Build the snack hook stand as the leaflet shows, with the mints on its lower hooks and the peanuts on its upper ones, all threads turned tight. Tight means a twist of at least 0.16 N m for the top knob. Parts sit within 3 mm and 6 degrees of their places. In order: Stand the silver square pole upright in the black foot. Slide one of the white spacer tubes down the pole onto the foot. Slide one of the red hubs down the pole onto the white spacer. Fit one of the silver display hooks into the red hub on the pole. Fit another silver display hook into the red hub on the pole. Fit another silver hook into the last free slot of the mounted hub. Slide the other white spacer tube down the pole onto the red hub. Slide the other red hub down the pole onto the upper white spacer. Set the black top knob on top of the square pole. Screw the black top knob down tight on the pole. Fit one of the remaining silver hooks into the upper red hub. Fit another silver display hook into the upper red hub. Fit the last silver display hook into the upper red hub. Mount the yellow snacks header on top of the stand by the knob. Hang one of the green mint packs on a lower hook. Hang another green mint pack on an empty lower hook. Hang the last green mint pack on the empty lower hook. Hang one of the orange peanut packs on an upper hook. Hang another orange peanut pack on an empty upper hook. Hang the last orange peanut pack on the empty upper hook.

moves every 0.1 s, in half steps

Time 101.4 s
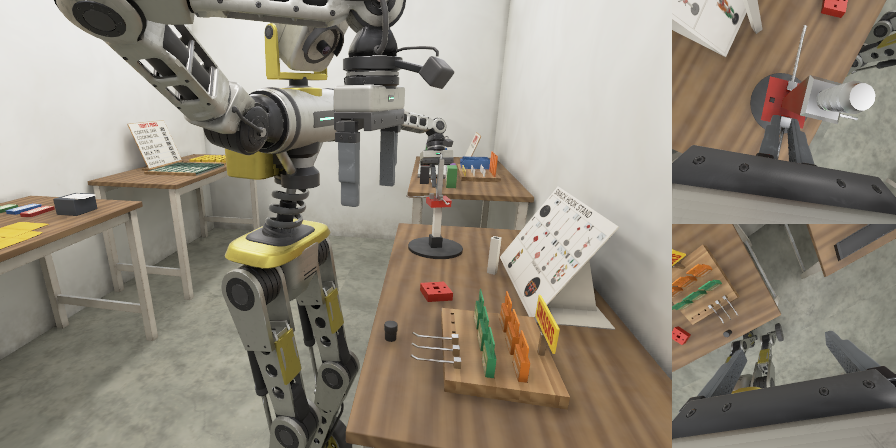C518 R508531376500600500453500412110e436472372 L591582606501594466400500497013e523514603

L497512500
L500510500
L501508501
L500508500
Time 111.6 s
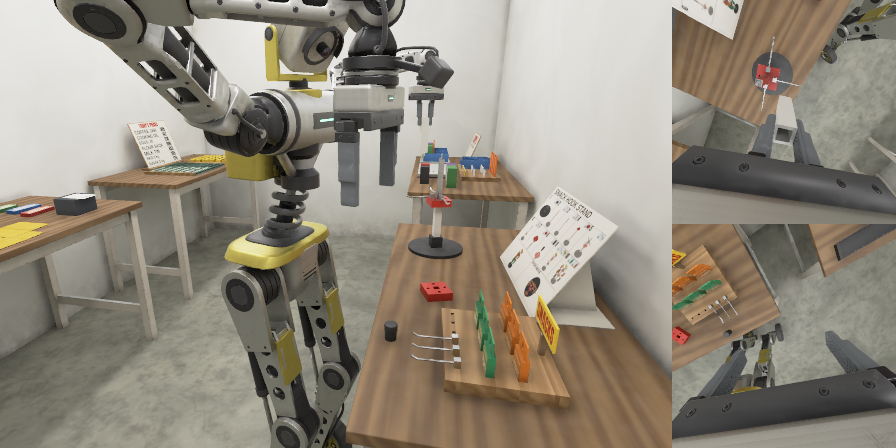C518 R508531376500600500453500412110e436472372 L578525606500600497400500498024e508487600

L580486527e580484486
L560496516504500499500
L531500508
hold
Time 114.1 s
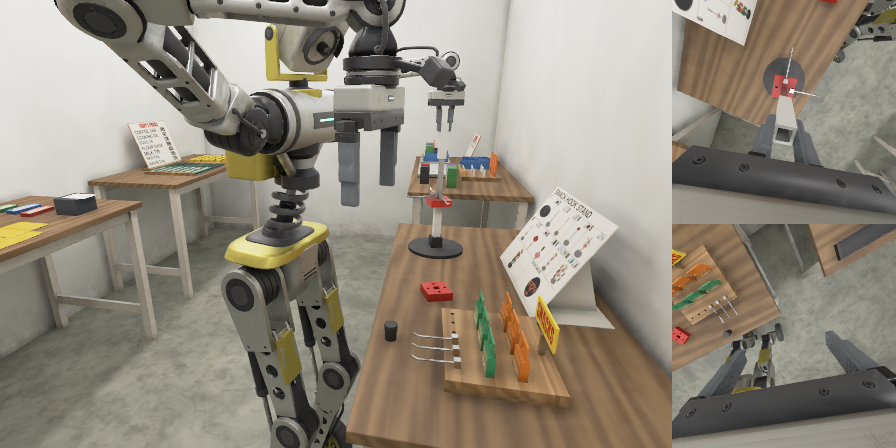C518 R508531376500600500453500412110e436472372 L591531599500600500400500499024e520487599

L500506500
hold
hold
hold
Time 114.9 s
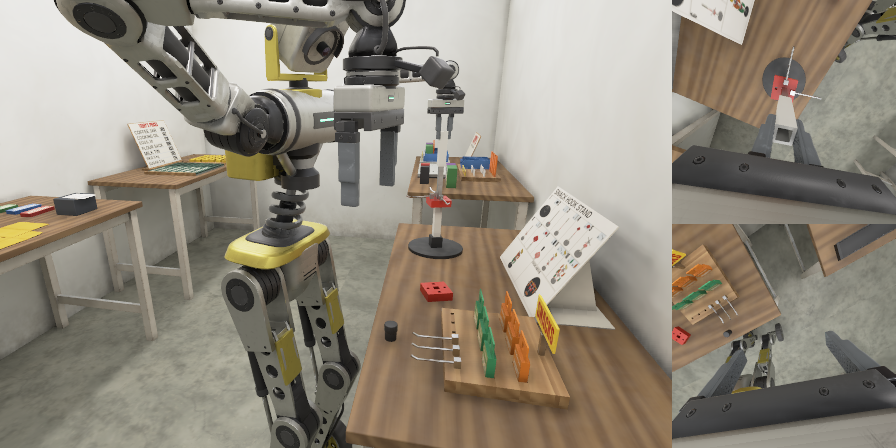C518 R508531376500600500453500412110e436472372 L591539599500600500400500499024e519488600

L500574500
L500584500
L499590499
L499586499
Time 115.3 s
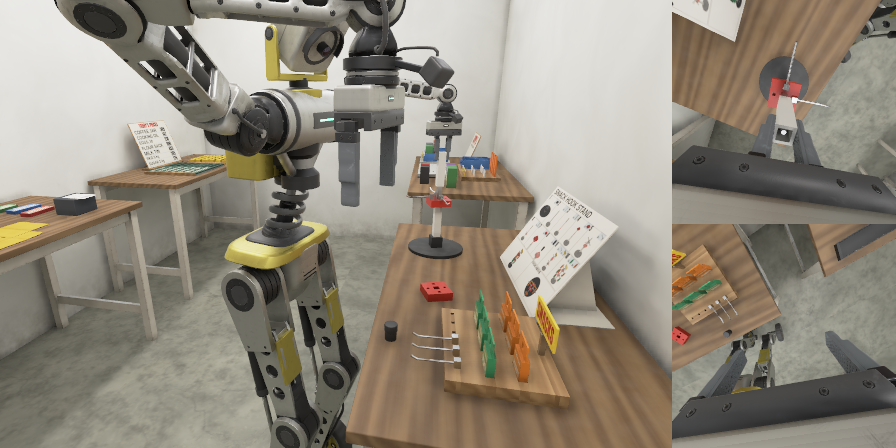C518 R508531376500600500453500412110e436472372 L591555599500600500400500499024e520491601

L499566499
L499542501
L499524501
L500514500
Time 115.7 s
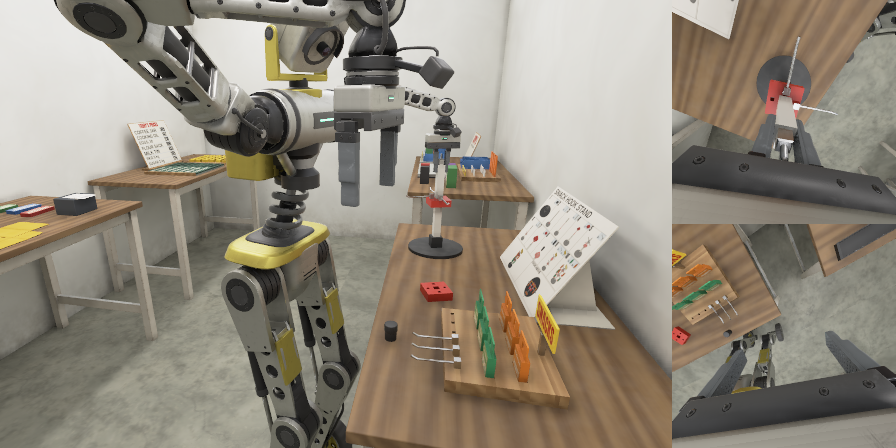C518 R508531376500600500453500412110e436472372 L591566599500600500400500499024e521493601

L500506500
hold
hold
L500500500500500500521
hold
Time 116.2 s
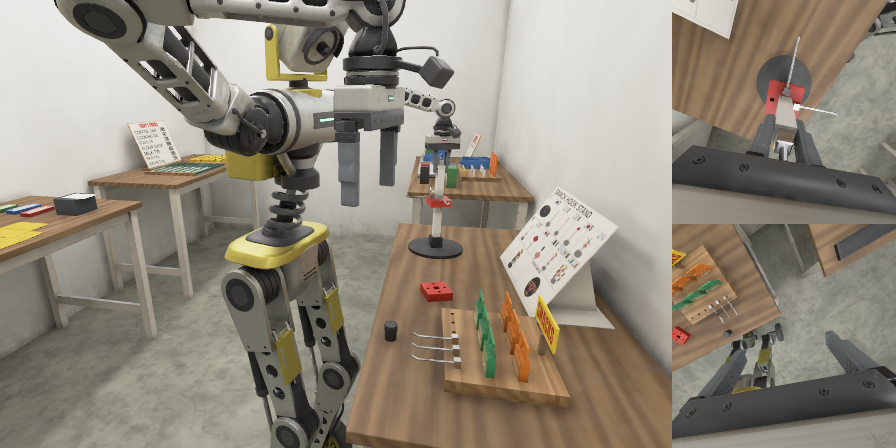C518 R508531376500600500453500412110e436472372 L591567599500600500400500499042e521493601

hold
hold
L500492500
L500480500
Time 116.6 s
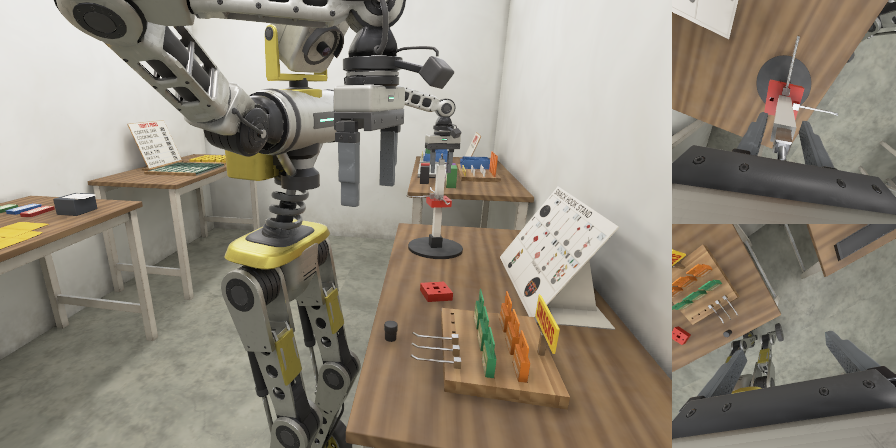C518 R508531376500600500453500412110e436472372 L591566599500600500400500499045e521493601

L500462500
L500446500
L500432497
L501422493499502501500
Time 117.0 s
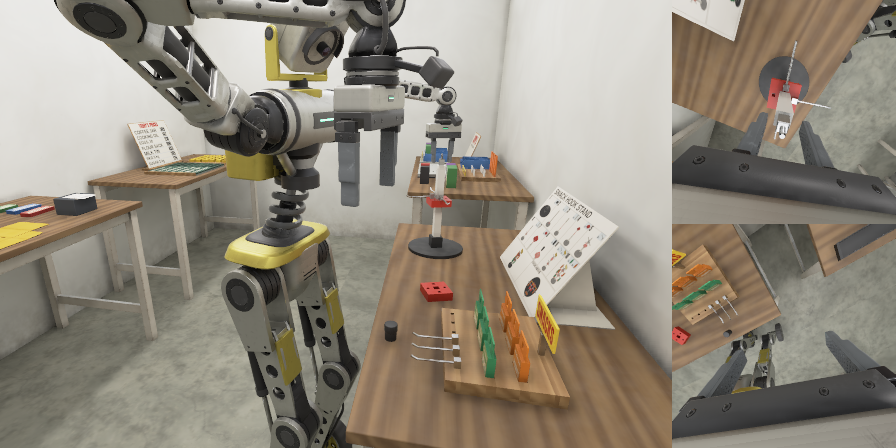C518 R508531376500600500453500412110e436472372 L591555598500600500400500499045e519491601

L500414489e497482494
L498406482497504500500
L497402475494506500500
L495402470494506500500
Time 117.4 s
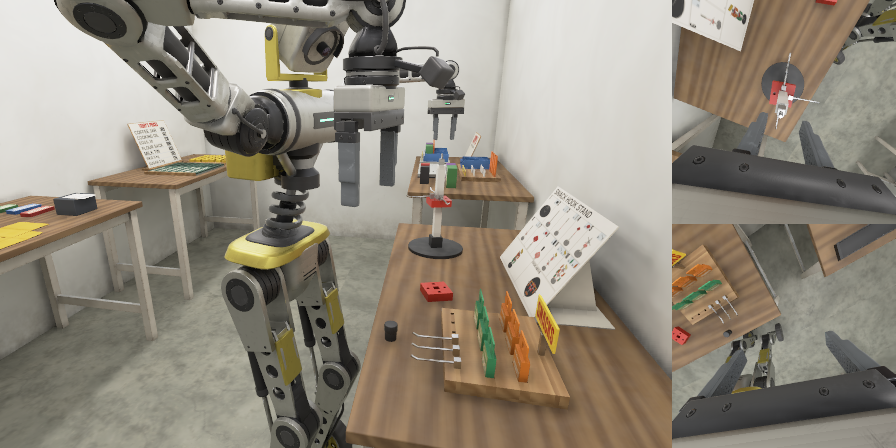C518 R508531376500600500453500412110e436472372 L590535594500600497400500502045e519487599

L491406463494508500500e504478490
L484412454494514500500e495454482
L475434437494520500500e485442475
L469468420493528502500e481462485
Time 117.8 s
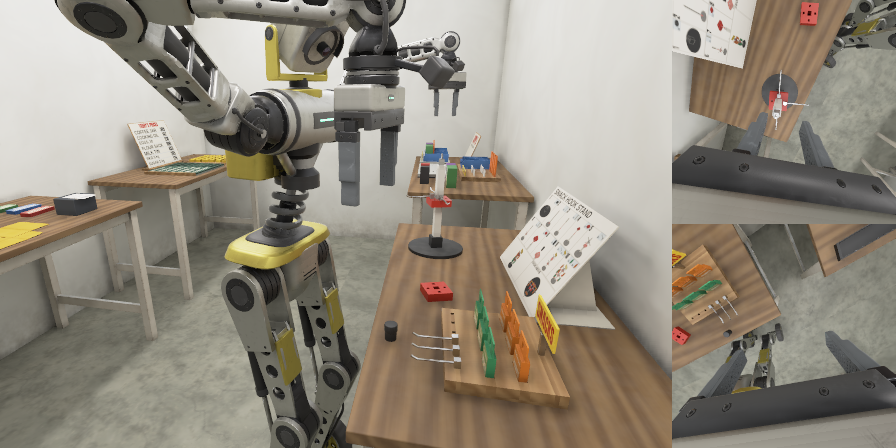C518 R508530376500600500453500412110e436472372 L588518586500600494400500510045e518479596

L468506413492532503510e487494499
L472540417492532503500e494516509
L476564424490532502511e503528514
L481574428489532503500e512530514
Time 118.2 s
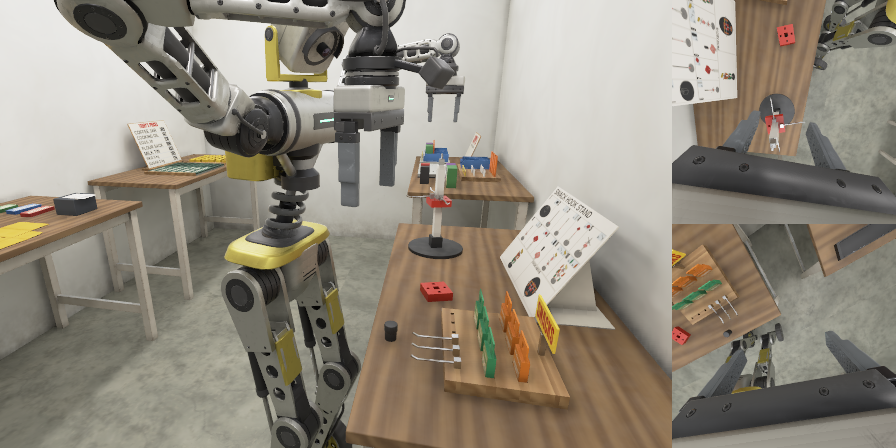C518 R508531376500600500453500412110e436472373 L581521568496599490405500533065e516480597

L485578432490532504511e521530510
L489582437492530506500e531534508
L492584439492530506510e540534505
L493586441490530504500e544532501
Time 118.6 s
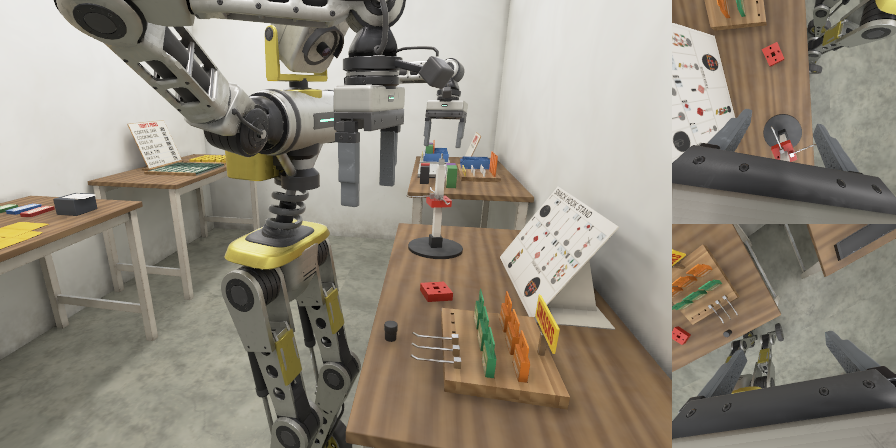C518 R508531376500600500453500412110e436472372 L578541552489598484417499556086e523487599

L496586443492530506511
L498586445492530506500
L501588445493530504500
L502588446494530506500
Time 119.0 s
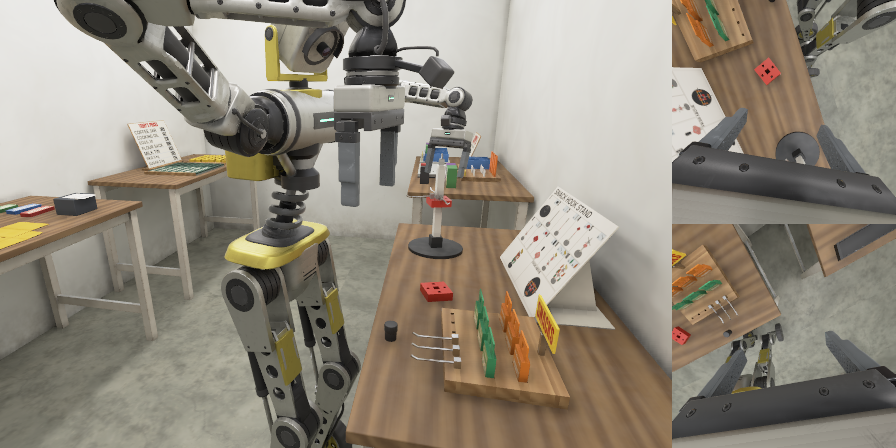C518 R508531376500600500453500412110e436472372 L577560540480596482433500574097e535498598

L502588449494530506500
L502588449496528504500
L501588450497528506503
L499588452499528504500
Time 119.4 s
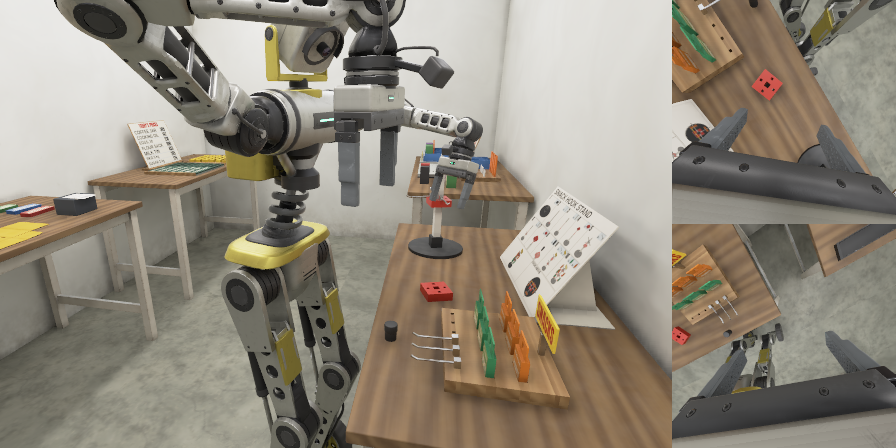C518 R508531376500600500453500412110e436472372 L578577530473595484448500586097e548518592

L498590453499528501500
L497590455499528499500
L494592458500526497500
L490592459501524496500
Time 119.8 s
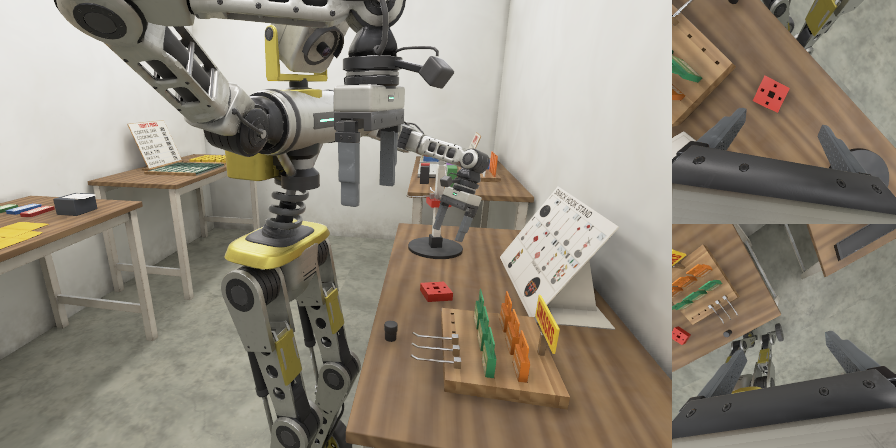C518 R508531376500600500453500412110e436472372 L577599519468594490470500595100e554536583

L487592459501524493500
L485594461501522493500
L484582468500518492500
L487562476500514492500
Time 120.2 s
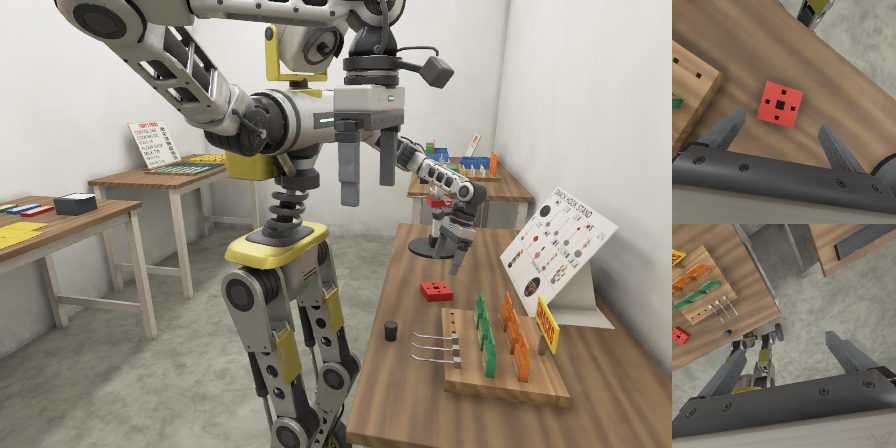C518 R508531376500600500453500412110e436472372 L573619510472596496486500599100e555549574

L491538486501508493500
L496518493500504497500
hold
hold
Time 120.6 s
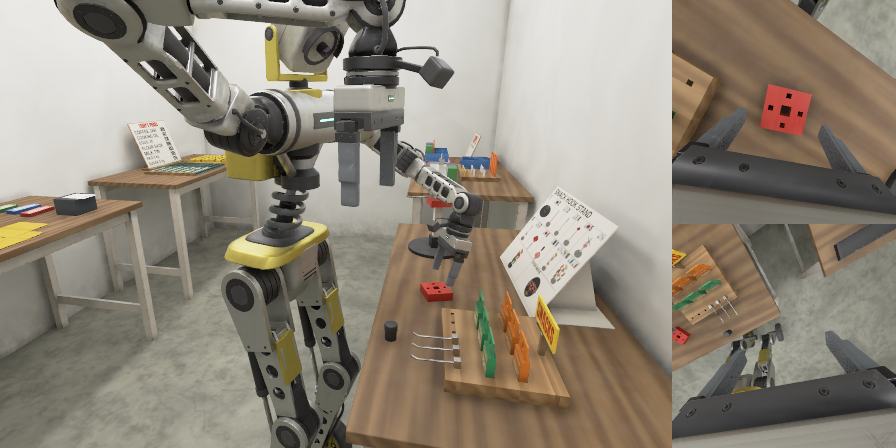C518 R508531376500600500453500412110e436472372 L572624508474597497491500600100e554552571

hold
hold
L496520501
L490542502
L486548500
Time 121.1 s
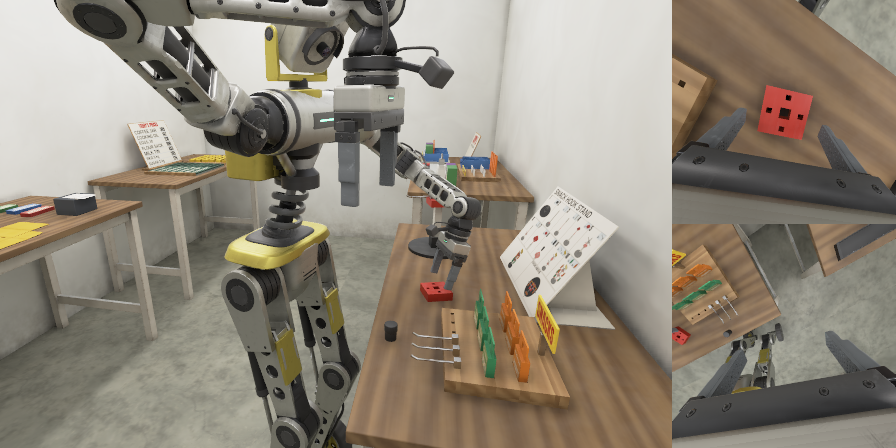C518 R508531376500600500453500412110e436472372 L571629509474597497491500600100e554553571

L489542500
L492534500
L494526500
L496516499
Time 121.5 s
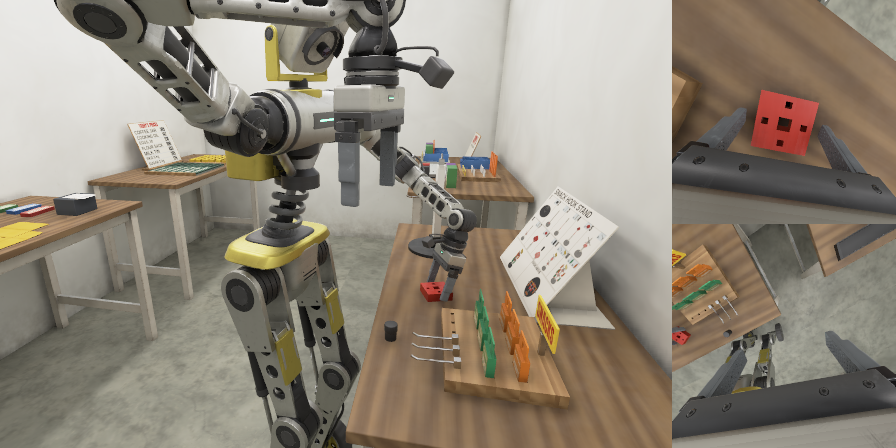C518 R508531376500600500453500412110e436472372 L569636509474597497491500600100e552557569

L497510500
hold
hold
L500500500500500500460
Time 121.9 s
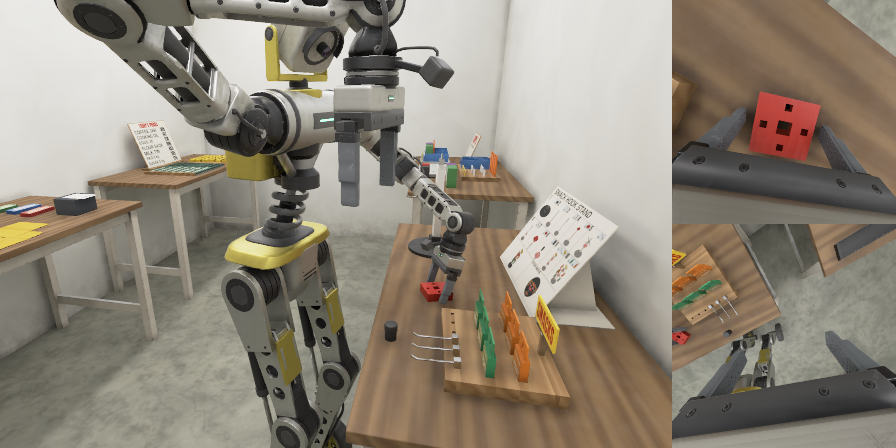C518 R508531376500600500453500412110e436472372 L569638509474597497491500600100e552557569

L500500500500500500460
L500500500500500500460
L500500500500500500460
L500500500500500500490
L500498500500500500490
L500498500500500500490
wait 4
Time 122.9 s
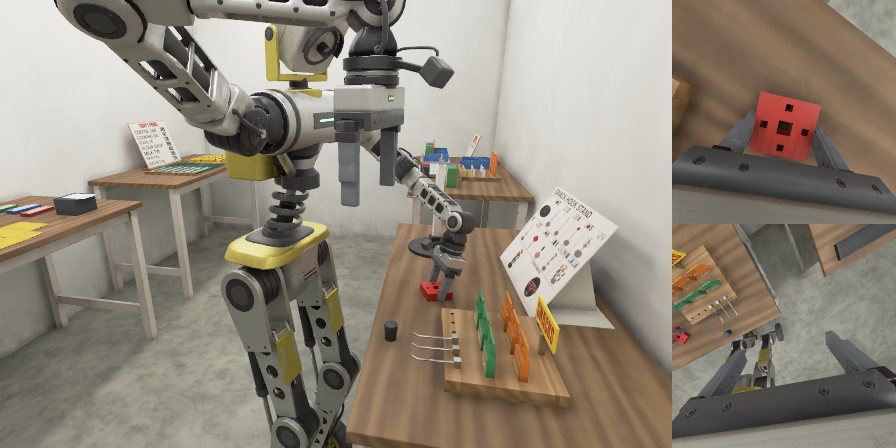C518 R508531376500600500453500412110e436472372 L569638509474597497491500600071e552557569

L500486500
L500470500
L501452501
L502436507500496500500
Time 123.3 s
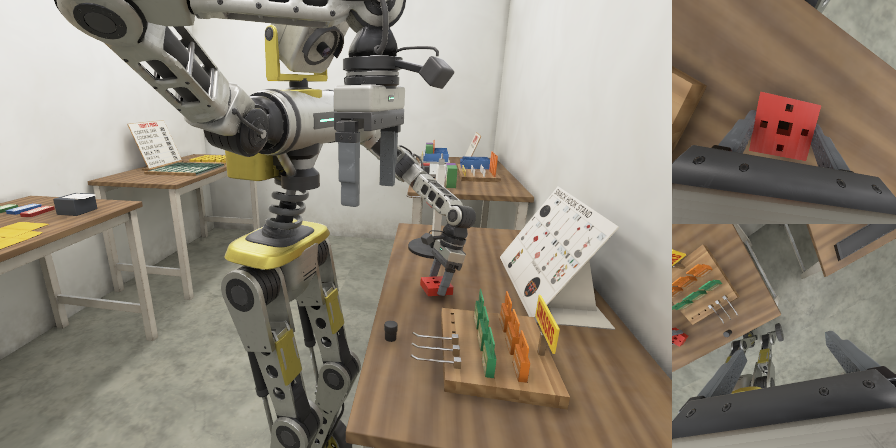C518 R508531376500600500453500412110e436472372 L569632509474597497491500600071e553554571

L503422525500486500500
L506414545500476500500
L509412554500470500500
L511414555501468499500
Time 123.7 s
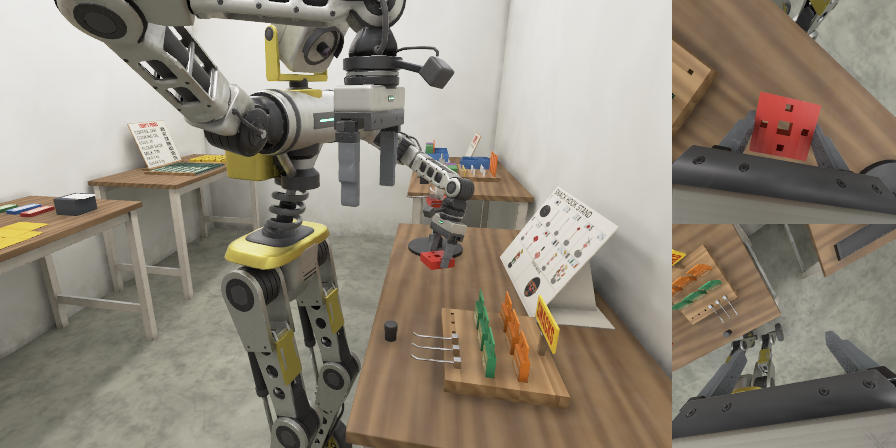C518 R508531376500600500453500412110e436472372 L570614517476597493475501597071e551541582

L514414555503466500500
L515414556501466499500
L516416558501464499500
L518416559501464499500
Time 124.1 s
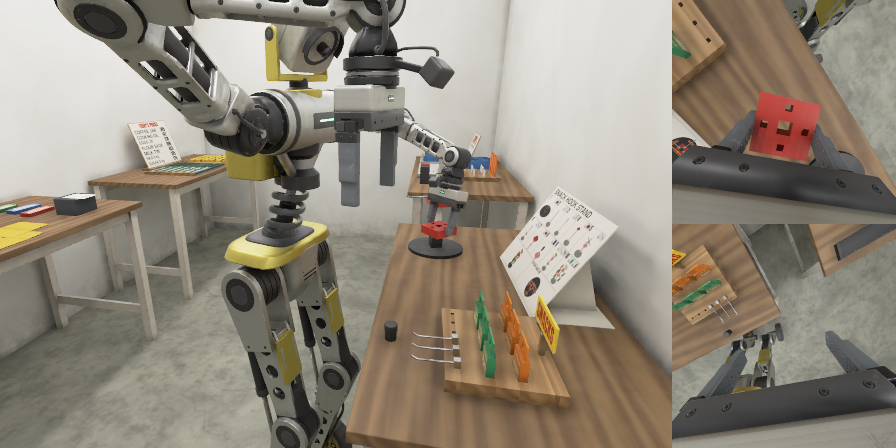C518 R508531376500600500453500412110e436472372 L573595529480597488450500587071e546519593

L519418561501464499500
L518420562501464499500e451398516
L519420563500464500500e449414509
L519422566500466500500
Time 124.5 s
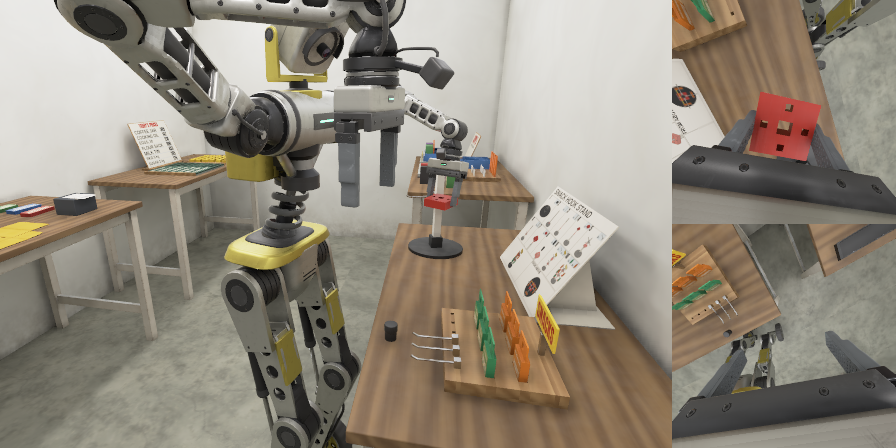C518 R508531376500600500453500412110e436472373 L578577543485598484429501570071e536496597

L519426572503466500500
L518428573501464501500
L517428575500466500500
L518432576500466500500
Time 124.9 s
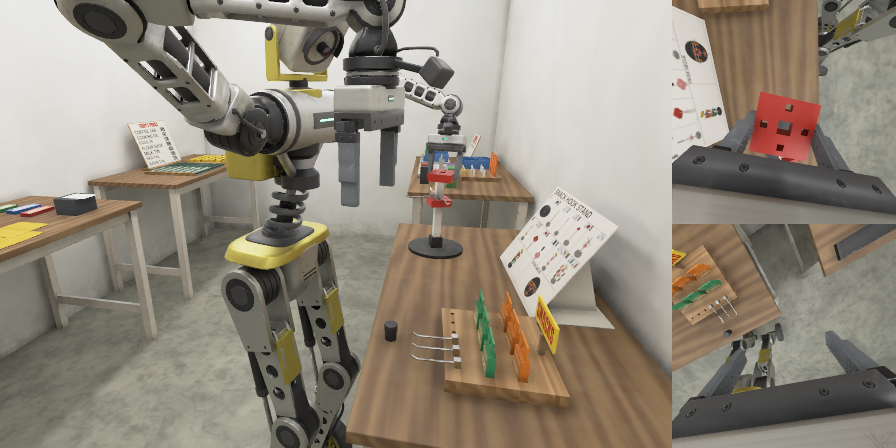C518 R508531376500600500453500412110e436472372 L582561559490598481413500549071e525484597

L518436579500466500500
L518440582499466501500
L517446586499466501500
L518452590497466500500
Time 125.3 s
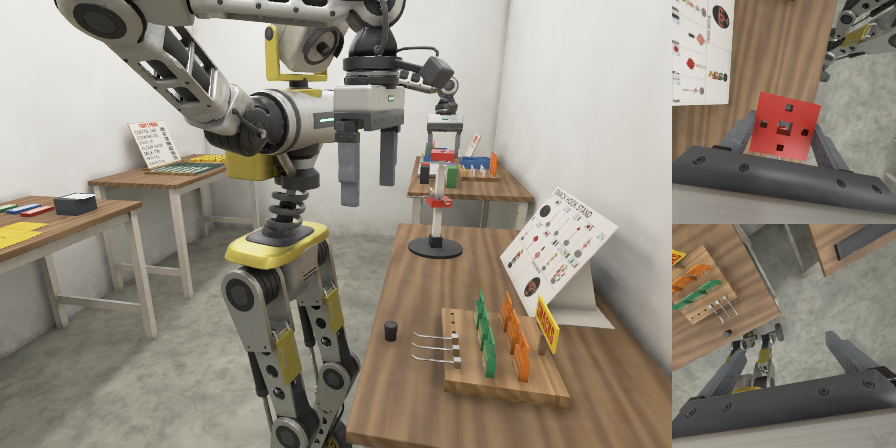C518 R508531376500600500453500412110e436472372 L585549574494597478404500528071e518480596

L521462593497466500500e497494497
L521474590497466500500
L518488573499472501500
L515498551499480501500
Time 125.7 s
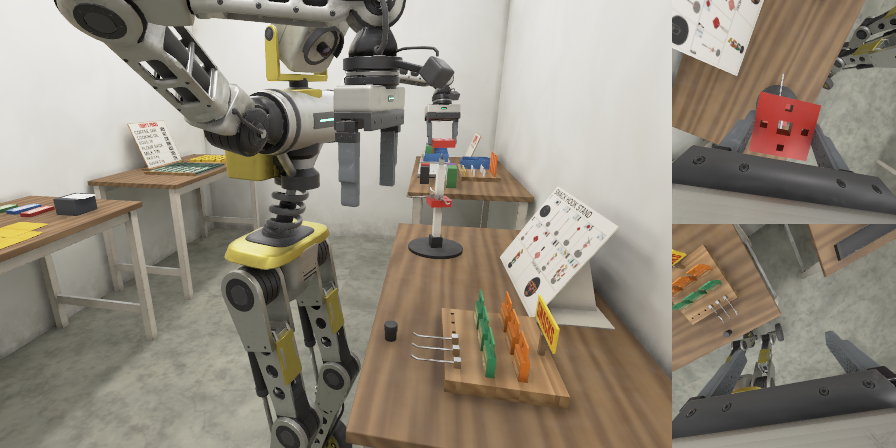C518 R508531376500600500453500412110e436472372 L590542595500597474400500500071e519481597

L509502525500488500500
L502500507
hold
hold
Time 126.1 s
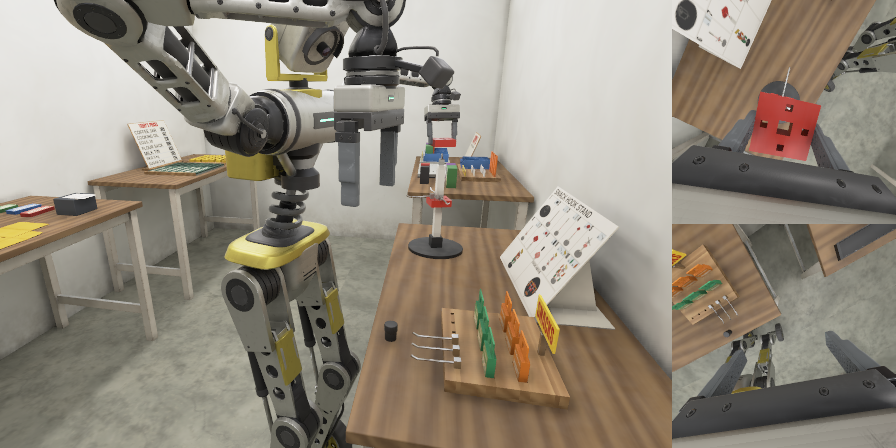C518 R508531376500600500453500412110e436472372 L591542598501597474400500495071e520481597

hold
L503518500500504500500
L504534499500506500500
L501530499
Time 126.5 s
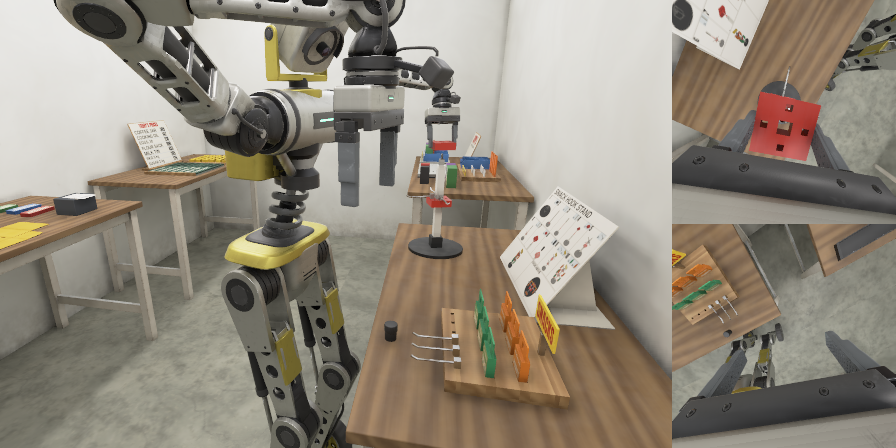C518 R508531376500600500453500412110e436472372 L591546598501597474400500498071e521483597

L500518500
L500512500
L500514500
L500516500
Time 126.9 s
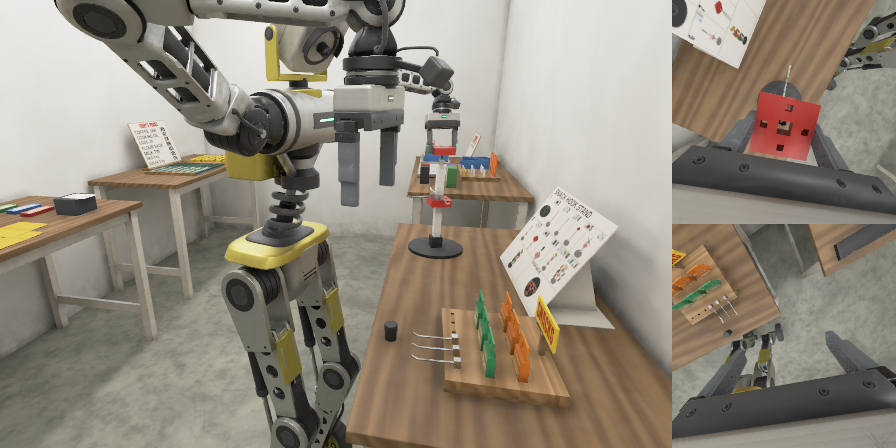C518 R508531376500600500453500412110e436472372 L591549598501597474400500498071e521484598

L500516500
L499514499
L500512500
L500510500
